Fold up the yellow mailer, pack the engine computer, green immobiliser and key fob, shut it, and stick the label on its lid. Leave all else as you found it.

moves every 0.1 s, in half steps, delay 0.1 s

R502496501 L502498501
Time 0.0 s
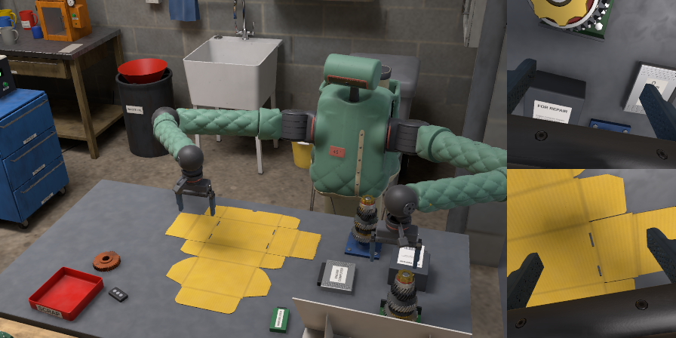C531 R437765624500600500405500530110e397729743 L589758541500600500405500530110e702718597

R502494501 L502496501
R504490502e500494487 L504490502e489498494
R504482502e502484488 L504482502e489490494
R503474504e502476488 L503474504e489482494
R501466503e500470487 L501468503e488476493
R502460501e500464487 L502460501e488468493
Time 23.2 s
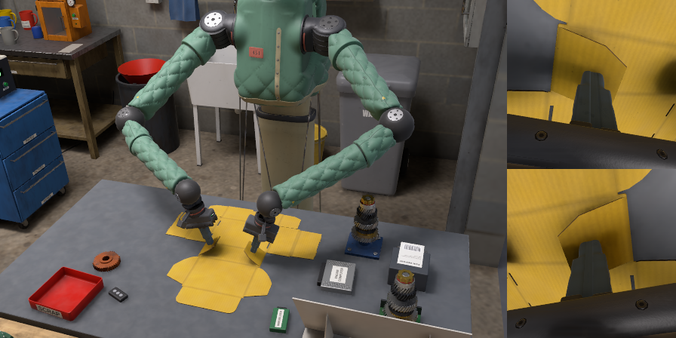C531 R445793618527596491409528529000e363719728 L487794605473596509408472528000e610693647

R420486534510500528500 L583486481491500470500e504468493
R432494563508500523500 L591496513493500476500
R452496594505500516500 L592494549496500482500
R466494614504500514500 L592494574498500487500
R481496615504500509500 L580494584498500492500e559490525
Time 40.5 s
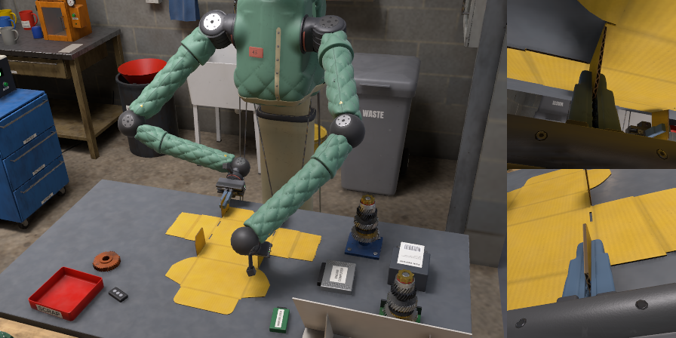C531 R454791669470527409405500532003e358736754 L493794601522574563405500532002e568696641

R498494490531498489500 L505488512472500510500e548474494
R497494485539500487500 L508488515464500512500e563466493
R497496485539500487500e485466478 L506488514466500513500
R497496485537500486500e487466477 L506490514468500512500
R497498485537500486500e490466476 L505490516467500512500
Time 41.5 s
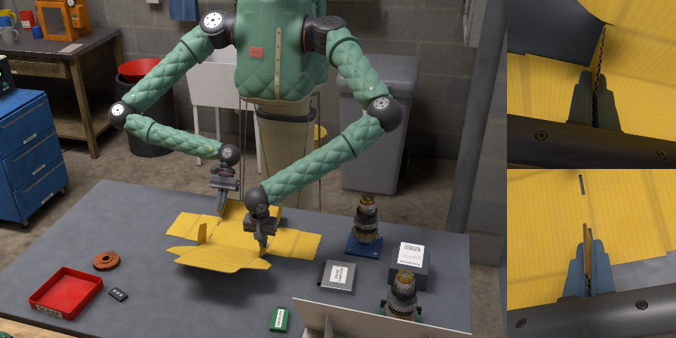C531 R452791662481579441405500530003e352723748 L495790607506599514405501531003e599682641

R495504484539502487500e506478467 L505496521468502512500
R497508485536502488500e510484469 L505498521468502512500
R497508485536502488500e513488468 L505500521469502511500
R499508486536504488500e518492467 L505502521469504511500
R498510487536504488500e520496467 L505504521469504511500
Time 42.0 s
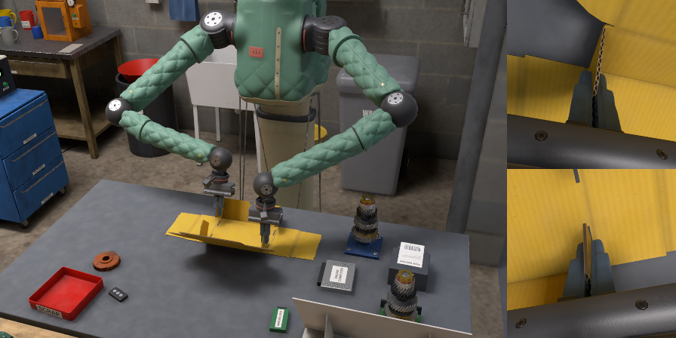C531 R451794658491596473404500530003e352716741 L496790610495598481405501530003e610680644

R498510487536502488500e525500466 L507508522469502511500
R499512488536502488500e527504467 L505510521469502511500
R498514490536504488500 L505512521469502511500
R498514490537504486500 L504512518469502511500
R499516493536502488500 L504514518469502511500e508544515
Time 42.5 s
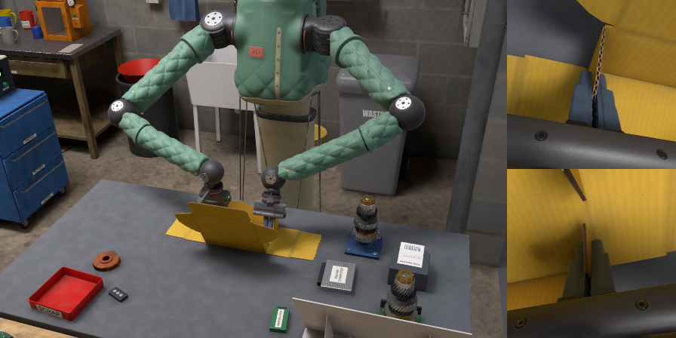C531 R450797656502600508405500530003e357715734 L497790615485586452405500530003e618686648

R499516493536502488500 L503516515469502511500e506542514
R500512496525502491500 L504520514469502511500
R496506498512502495500 L500524513472502510500
R483508507508502498500 L482520517484502505500
R464508512 L461514518e459526492
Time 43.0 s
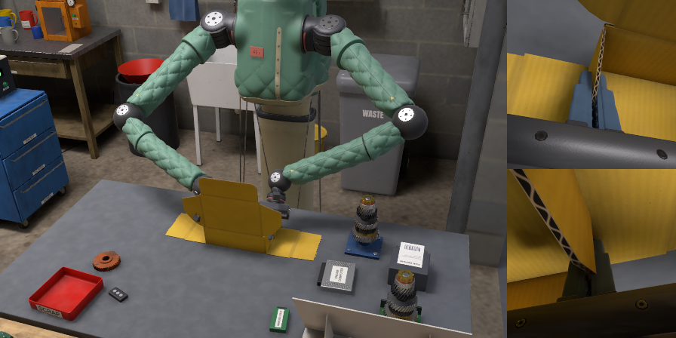C531 R450800654510594532405500530003e362718729 L499793618477565428405500530003e622698654

R450508516 L447512519500504500500e449520486
R451508519 L447512519e452520488
R469508515 L465512515e468514492
hold
hold
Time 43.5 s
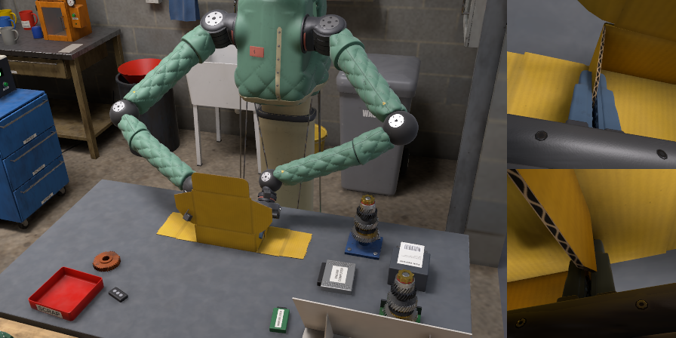C531 R441800657510594533405500530003e357716733 L490793621477564426405501530002e614701652

hold
R500508504504502497518
hold
hold
L497510505
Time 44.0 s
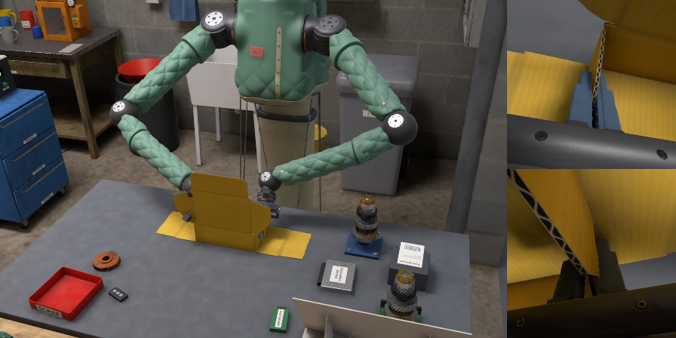C531 R441801657511594533405500530021e357717734 L489793621476564427405500531003e614701651

hold
hold
R496480503497500501500
R494444499488500505500
R492414494480500507500e474458502
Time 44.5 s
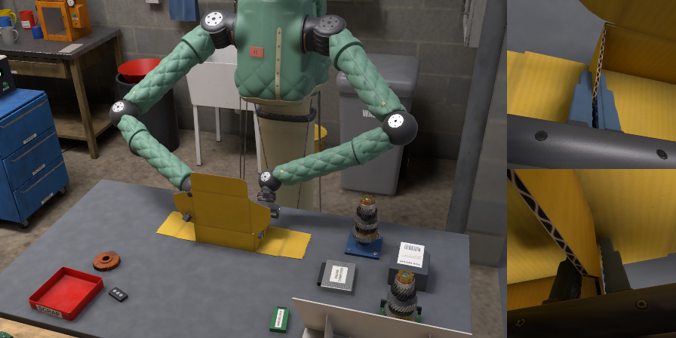C531 R440800657511594532405500531021e357716734 L489793621476565428405500531003e614701651

R493402492476500507500e471452503
R482416495473502508500e466458516
R462440500468502508500e460468537
R442468507467500507500e454476557
R425484512465500506500e450480573
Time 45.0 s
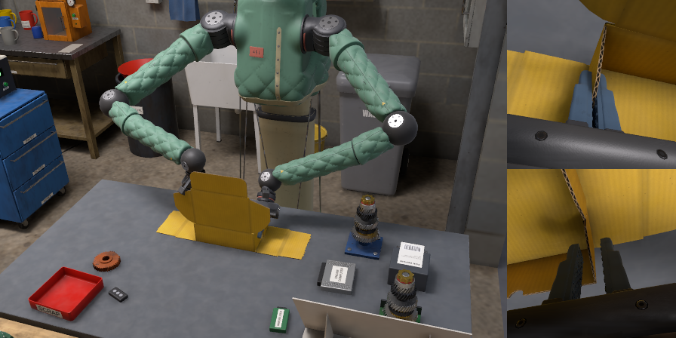C531 R436780655504599510405501532021e347705740 L489793621476565428405500532002e614701651

R422496515465502506500e450486580
R419498516465502506500e455488585
R412504516466502504500e457490593 L501510503499500502500
R409512517470502502500e461488595 L502510501500500504500
R406526518477502497500e466486588 L504510502501500507500
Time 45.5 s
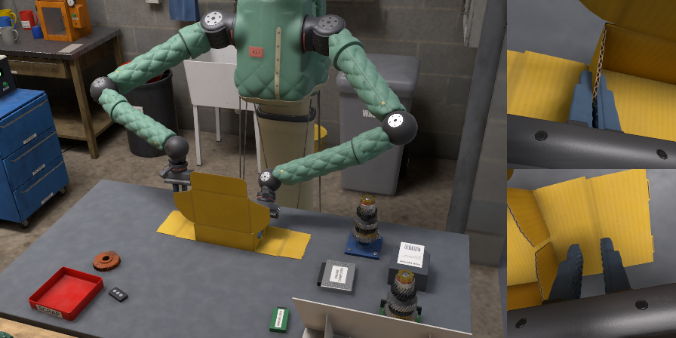C531 R415778658499598478405506532021e333700763 L489793621476565428405500532002e614701651

R406536518483500493500 L504510500502500510500
R415546515490500490500 L504510500502500510500
R432558513494500490500 L504510500502500510500
R457564509 L504510500
R482570504499500497500
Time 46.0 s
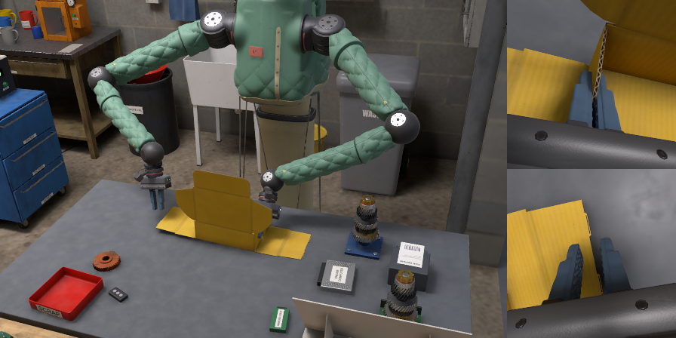C531 R392789662505593465406516531021e326698783 L489793621472565429405494532002e617701653

R505552498497500496500 L504510502498498504500
R524516493498500492500e509516484
R532484492495500484500e500498491
R528466495491500475500
R531460494488500468500
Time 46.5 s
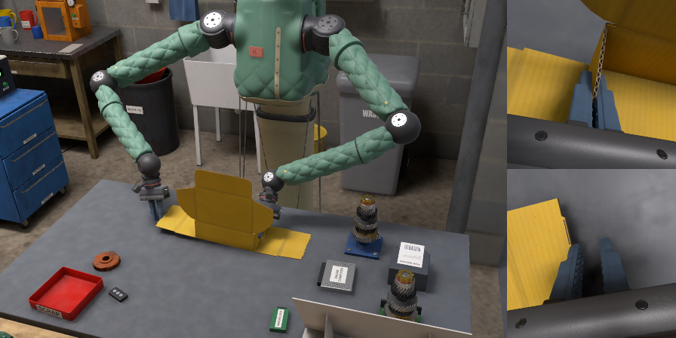C531 R392799661510592463407522530019e327701784 L489793621472564429405493531002e618701653

R539456491487500466500
R549450485488500467500 L500510500498500504500
R562440481491498470500 L502510501498500499500
R573438478492498477500 L499510502496500495500
R579442475496498486500 L499510502495500493500
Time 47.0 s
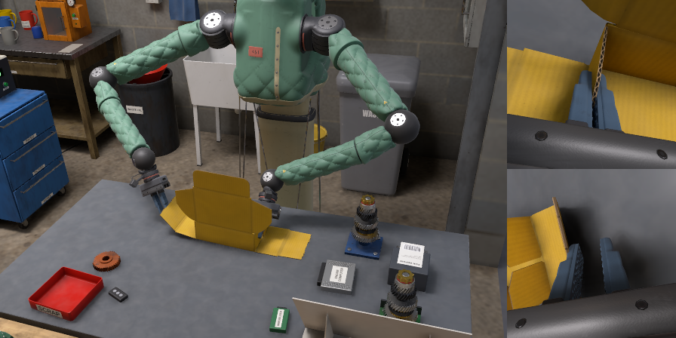C531 R402786658536581454419552527020e326699788 L489793621473565429405495531003e617701653

R565460480499500493500 L499510502495500493500
R532478490499500497500e507506474
Re503500486
hold
R504500502
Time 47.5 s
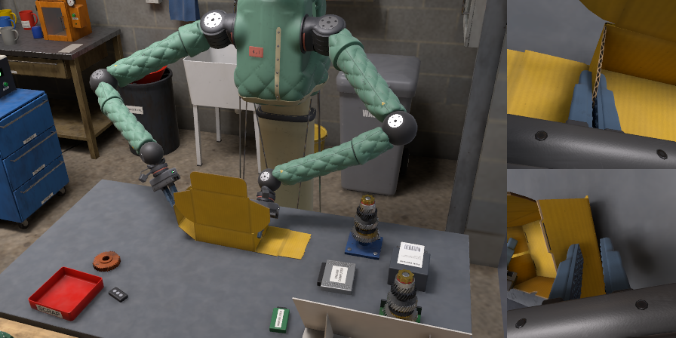C531 R414778654541577452422557526020e327700784 L489793622476565428405500531002e614702652

hold
hold
R515502497500500500540
R527504492500500500540
R541506488500500500540
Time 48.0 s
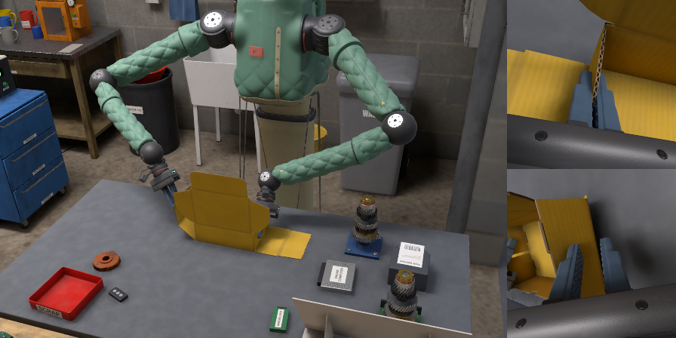C531 R414778654542577452422558526020e327701783 L489793622476565427405500531002e614702652

R551508486499500502540
R561512483501500503537
R568514480503500506500e531536437
R569520478505500516500e536534424
R562528481507500524500
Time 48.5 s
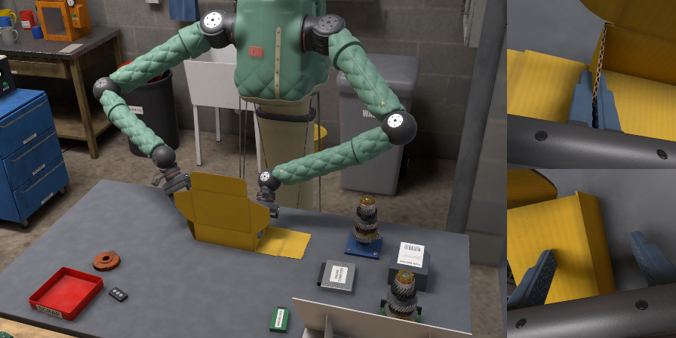C531 R428781650541578453422557526081e332708774 L489793622476565428405500531002e614702652

R542530489510500532500
R520528497512498536500
R506524501513498539500
R502526501515500540500
R500532500515500540500e539506428
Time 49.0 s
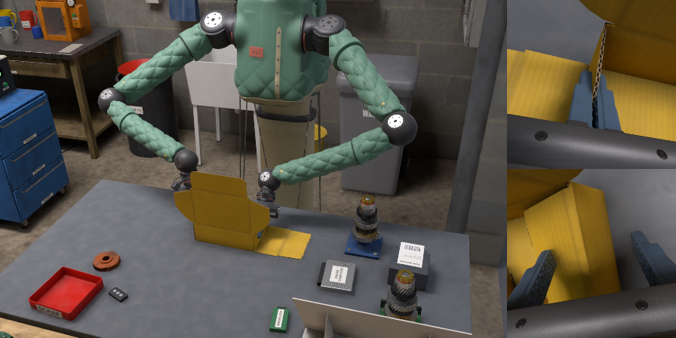C531 R437788647518590460409531529081e341713758 L489793622476565427405500531002e614702652

R498536499511500538500e540504430
R501542498509500530500
R501544498506500519500
R499528502
R499508502501500503500
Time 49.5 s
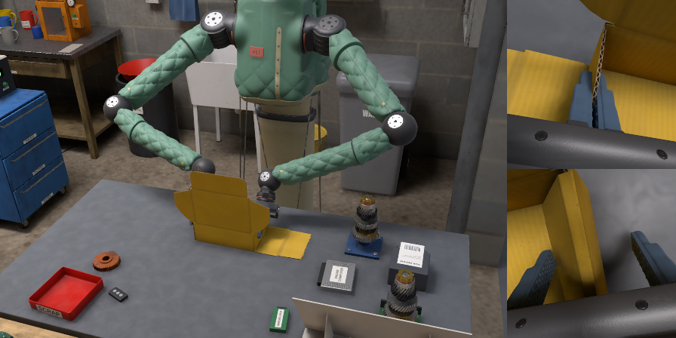C531 R437798646492595469405502531081e349716744 L489793622476565427405500531002e614702652

hold
hold
R499498502500500500460
R499498502500500500460
R499498502499500502460
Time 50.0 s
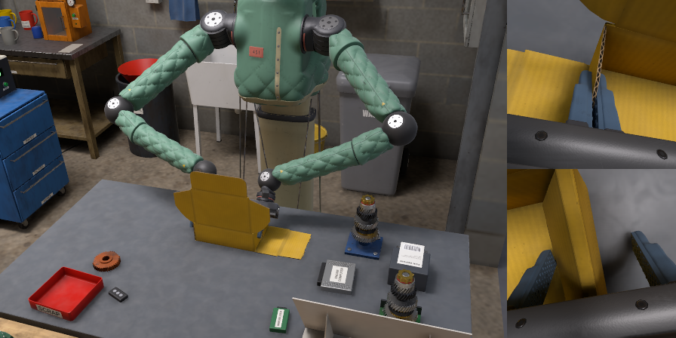C531 R437800646491595469405501531081e350716744 L489793622476565428405500531002e614702652

R499496502499500502460
R495498504502502501465
R495500504
hold
R506500501499498502500
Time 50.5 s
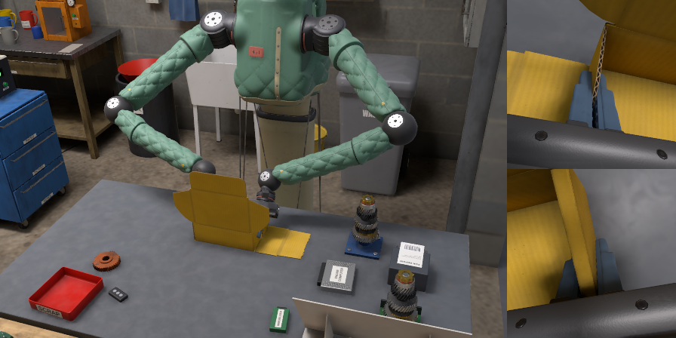C531 R436799646490595470405501532009e350716744 L488793622476565428405500532002e614702652

hold
hold
R507508499
R507514499
R506520501
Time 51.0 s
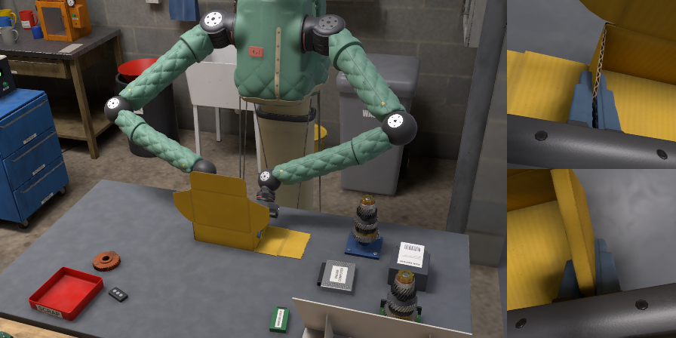C531 R436799646489595470405500532009e350716744 L488793622476565428405500532002e614702652

R506524501
R506526501
hold
hold
R508522502
R508522502501498498521
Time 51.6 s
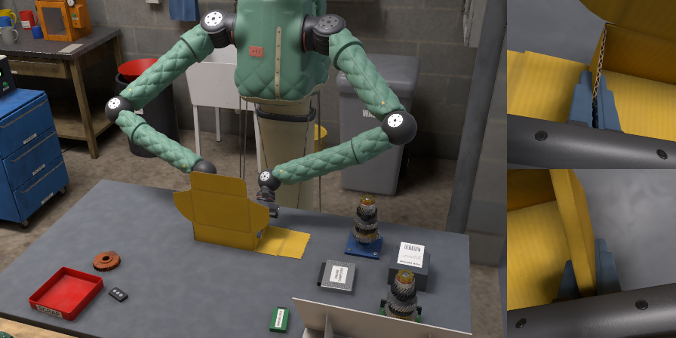C531 R436800646489594469405499532010e350717744 L488793622476565428405500532002e614702652

hold
R508524502
R503516499497500505500
R499516497494500511500
R496514495491500516500
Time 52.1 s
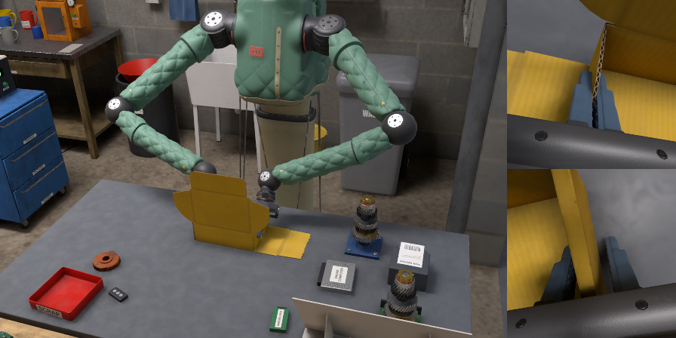C531 R436801646489595470405499531031e351717744 L488793622476565428405500532002e614702652

R496514495491500518500
R497516496492500514500
hold
hold
R509512500499502493470 L504510497497500501518
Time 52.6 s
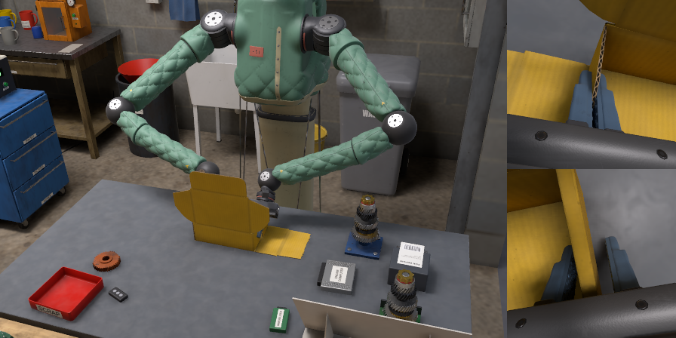C531 R435800646482593467405493530031e351717742 L488793622476565428405500532002e614702652

R514506503502502483500e497502505
R510504503502502488500
L505506503
R506504501 L513482523e506494501
L522454548e520484501
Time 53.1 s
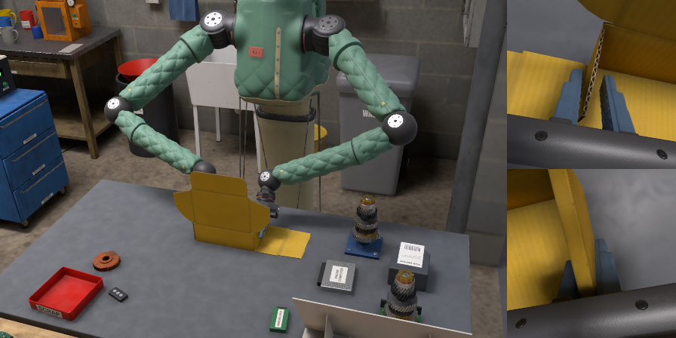C531 R436800646490595470405500531009e350716743 L489793622476565428405500532020e614702652

L530432562499500502500e531476505
L534436555505500498500e536472506
L545454522516500495500e543456505
L558476490529500493500e551444507
L565486471535500494500e556436510
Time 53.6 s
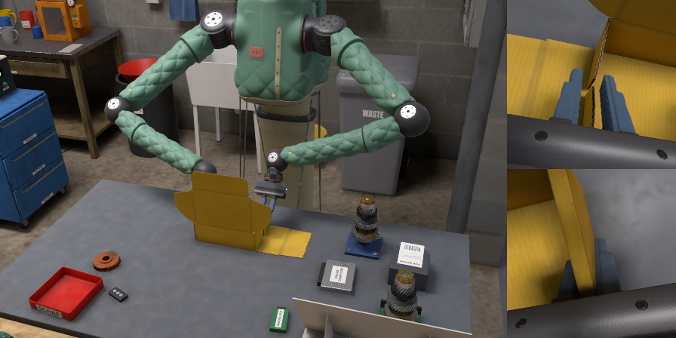C531 R437800646490595470405500531009e350716743 L498780633477571433405499532020e624694653

L563490471535500494500e549440510
L564492469536502492500e546442511
R501504503498500499500 L570494467536502492500e541446513
R501502503497500496500 L578502465534502496500e547450518
R501500503497500494500 L583510463530500500500e544466524
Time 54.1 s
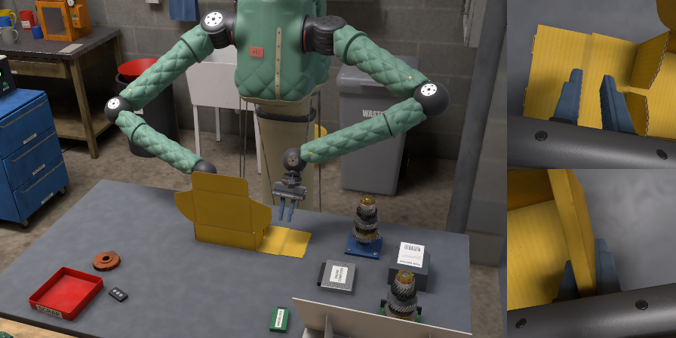C531 R437800646490595470405500531009e350716744 L516779625481590460406494532020e639678657

R500500504497500494500 L584524461522500505500e544482528
R500500504496500491500 L582538462514500508500e539496528
R499500502496500491500 L568552466507500508500e525510520
R499500502497500494500 L552560476502500508500e511522513
R499500502497500496500 L528566486e488526496
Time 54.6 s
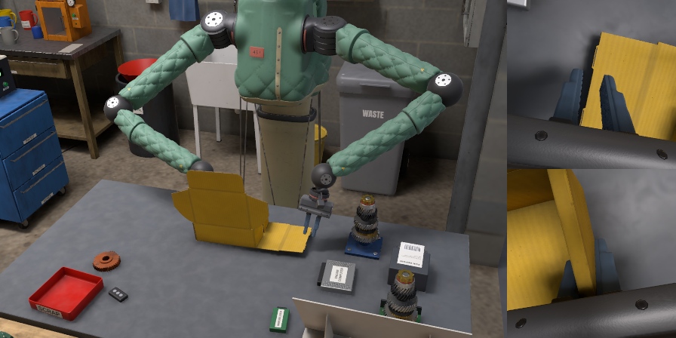C531 R437800646496595468405506531009e348716747 L535787615476593474406485531020e652673666

L508564498e475532487
L483534507502500505500
L473502513505500512500
R499500502 L471474512507500522500
L475462514509500530500
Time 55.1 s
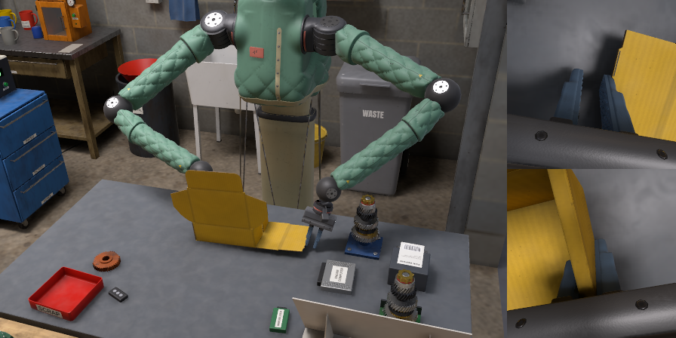C531 R437800646497595467405508531009e348716747 L536798614470592476407478531020e651678666

L469456515511502535500
L459452517511502535500
R504500500498500499500 L444444520510502532500e493488492
R504500500501500503500 L432438525508500527500
R504500500501500507500 L424440527506500519500
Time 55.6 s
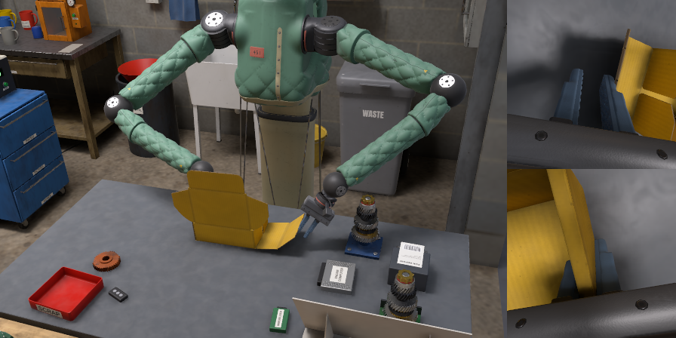C531 R436800646495595468405505531009e348716747 L526786617443581484419449527020e656676670

R504500502502500508500 L426450528504500509500
R504502502 L450468521503502504500
R504504502
R504504502500500500500
hold
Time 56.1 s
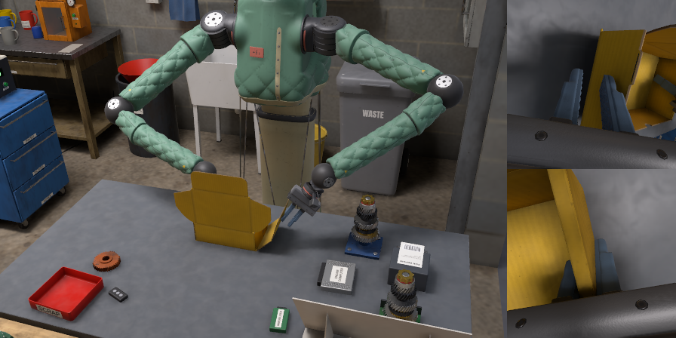C531 R436800646490595470405500531009e350717744 L514777621438578486422443526020e653675667

hold
R501504503
L495498504500500500540
L485500508500500500540
L473504513500500500540
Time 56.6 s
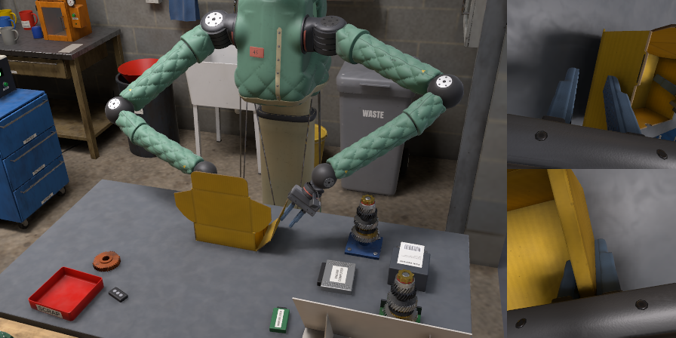C531 R437800646490595470405500531009e350717744 L514778621438577486422443526039e653675667

L462506516498500499530e463516476
L451508519e454520471
L440508522499500497500e449526468
L434512526498500495500e441534466
L432520525494500486500e430538462
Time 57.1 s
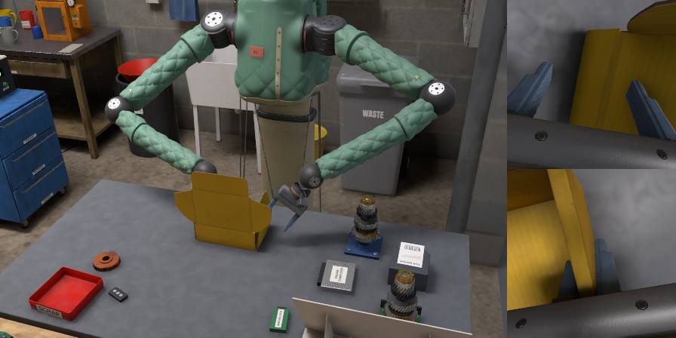C531 R437800646490595470405500531009e350716744 L502780625439578486422444526080e646680663

L440526522492500477500e422534460
L460526515489500469500e420522459
L477528513488500464500e420512459
L493528505487500461500e423504461
L499526502487500461500e422500463
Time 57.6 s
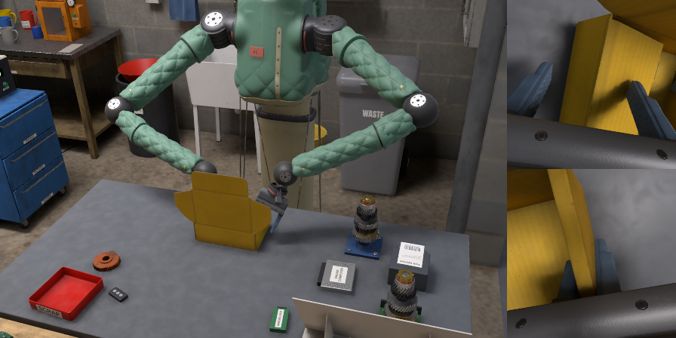C531 R437800646490595470405500531009e350716744 L492787629459589479411466530080e630686654

L501528498485500460500
L501534498487500461500
L500544500491500470500
L500546500493500480500
L502530501
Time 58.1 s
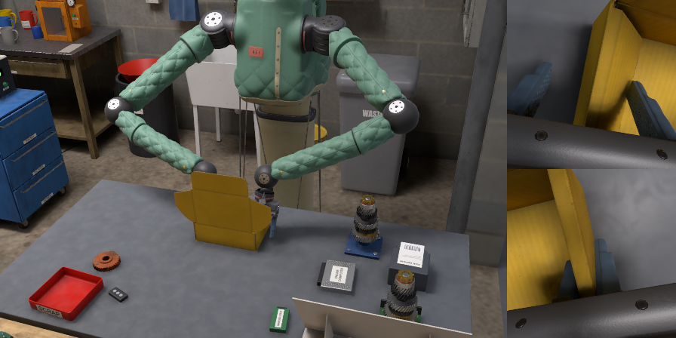C531 R437800646490595470405500531009e350717744 L491795628485594470405495532080e612687646

hold
hold
hold
L502496501501500498460
L502496501501500498460e485496494
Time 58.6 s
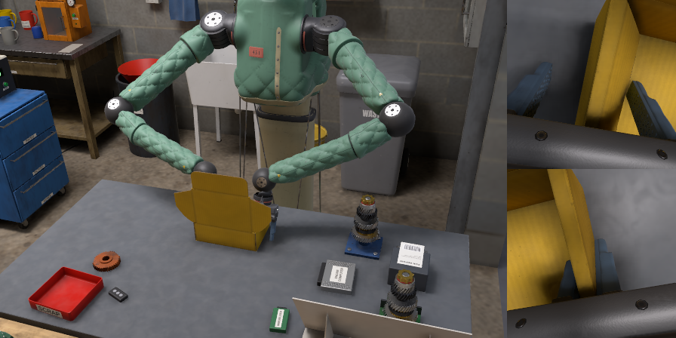C531 R437800646490595470405500531009e350717744 L491799628489594469405500532080e609690646

L502496501500498500460
L502498501500498500460
L502498501500500500460
L504500500498500499460
hold
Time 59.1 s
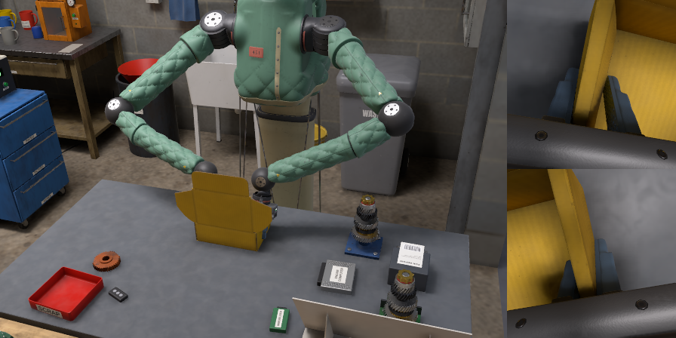C531 R437800646490595470405500531009e351717743 L490799629489595469405499532028e609689645

L504502502
hold
hold
L495508504
L495514504
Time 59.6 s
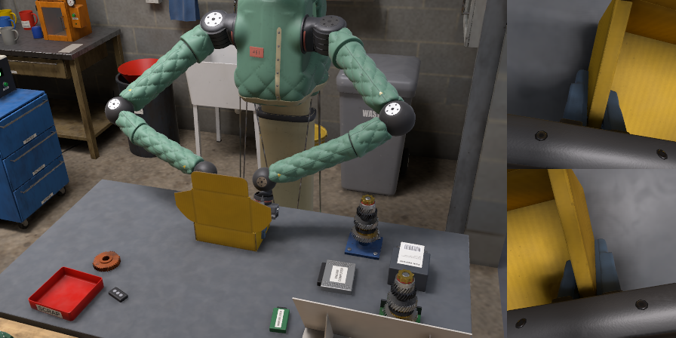C531 R437800646490595470405500531009e350717744 L492799628490594468405500531009e609689646

L495520504
L497526505
L497526505
hold
hold
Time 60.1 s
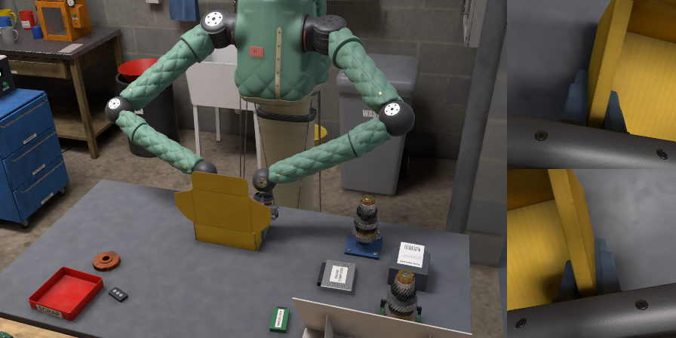C531 R437800646490595470405500531009e351717743 L492799628490594468405501531010e609689646

hold
R499504502498500499521 L495524504500500500521
hold
L497522501496500498500
L499514497491500495500
L501512494486500492500
L502512492482500491500
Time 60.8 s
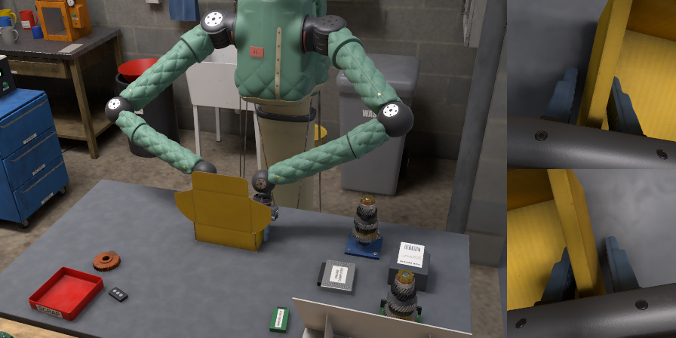C531 R437801646490595470405501532030e350717744 L491801628491594468405502532030e608690645

L501512494485500494500
hold
L498516499
Le481508497
hold
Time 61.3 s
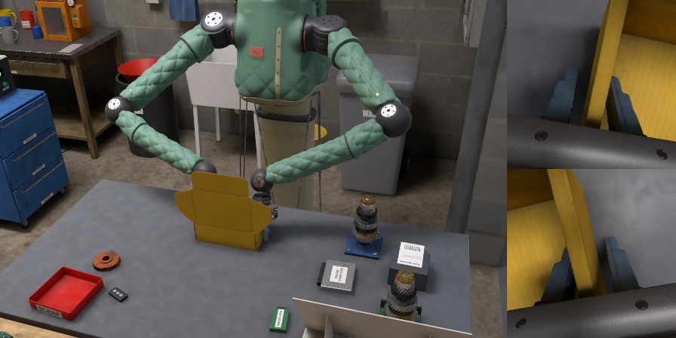C531 R437801646490595470405501532030e350717744 L492800627495593462406508532030e606690645

hold
R499500502 L496504503499498502500
R501488503 L496486507503498504500
R502452513 L499452518507498508500
R508412523e483466498 L502414530509498509500e533462502
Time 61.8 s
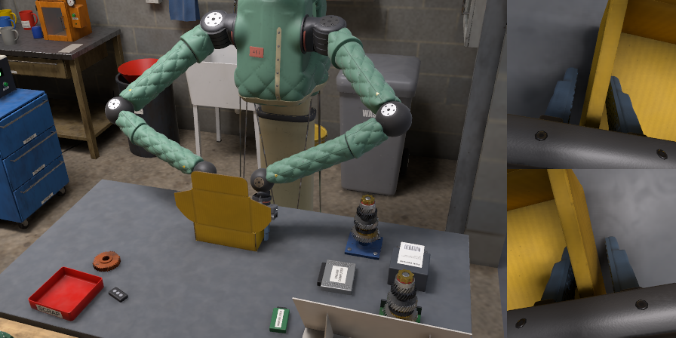C531 R437800646491595470405501532030e350717744 L492799627494593464405506532030e607689645

R509390530499500502500e480456496 L508392536506500506500e530448498
R512398529e485462494 L508398532e520452497
R506438519e492478494 L507438517e508474498
R502478505 L502478505
hold
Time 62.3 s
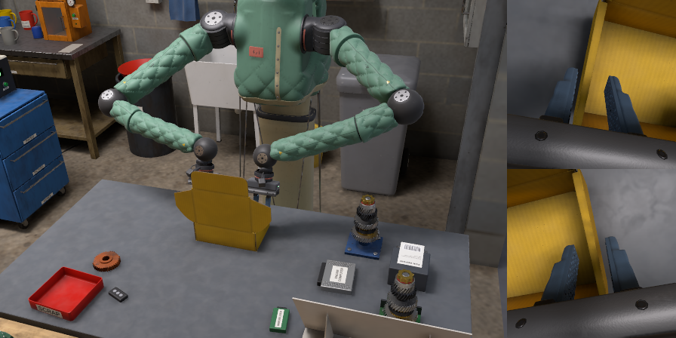C531 R438778652490595469405500531030e345707745 L493777634489594469405500532030e615678645

hold
hold
hold
R502496505 L501496507
R502496505
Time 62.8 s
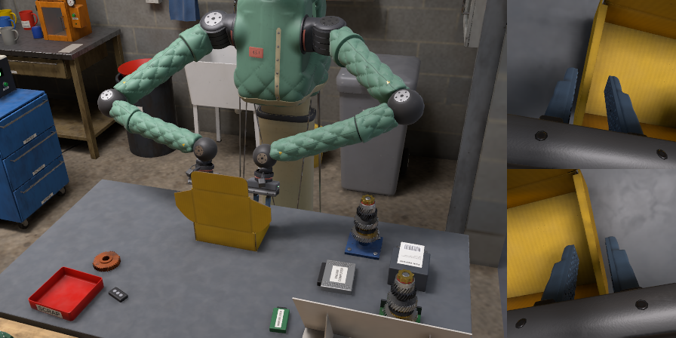C531 R438778651490595470405500532030e345707744 L493778633490594469405500532030e615678645

hold
hold
hold
R501498503 Le499514502
Le506536510
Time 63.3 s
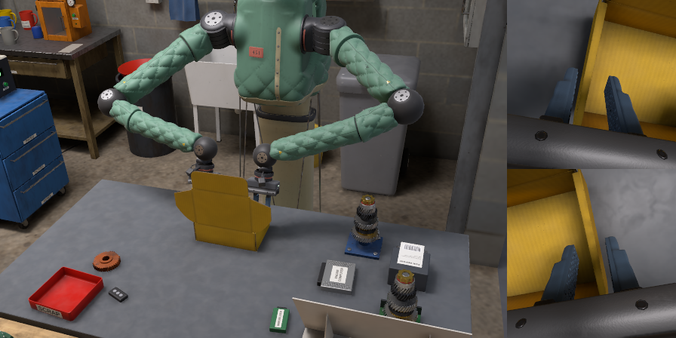C531 R438778652490595469405500532030e345707744 L493778634490594469405500532030e615678645

Le510550515
Le511554517
Le510556519
Le507556520
Le507556520
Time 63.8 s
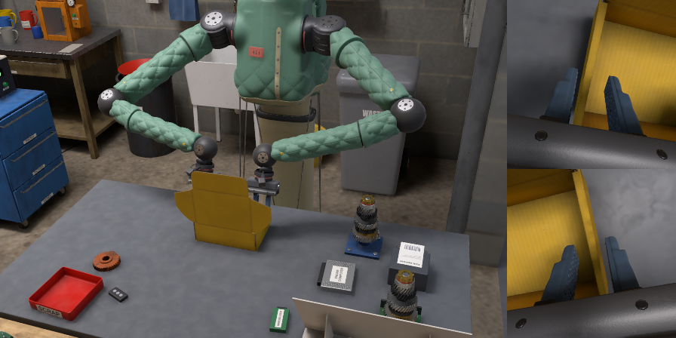C531 R439778652490595469405500532030e345707745 L493778634490595469405500532030e619689649

Le507556522
Le504556522
Le503548520
hold
hold
